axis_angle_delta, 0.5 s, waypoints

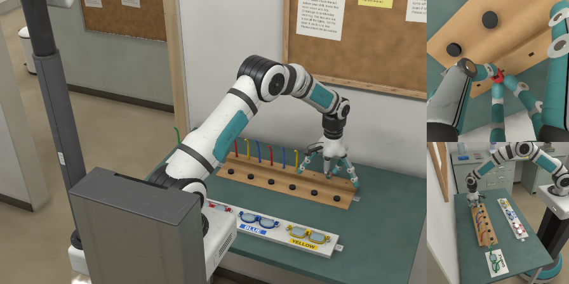R 664 -217 58, 0 0 -100, 100 0 0, 16, tips 0 -15 146, 94 -30 143, 10 13 147, -10 14 147, -94 -31 143. Base. Camera -775 -559 1146, 74 40 -55, 44 -89 -5

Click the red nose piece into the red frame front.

position: -1.1 1.3 1.7; gripper: 0.1; thumb: 0.0 1.1 -0.7; index: 0.0 0.0 0.0; middle: -0.7 -1.0 -0.6; ring: 0.8 -0.9 -0.6; little: 0.3 0.1 0.2
base: 0.0 0.0 0.0
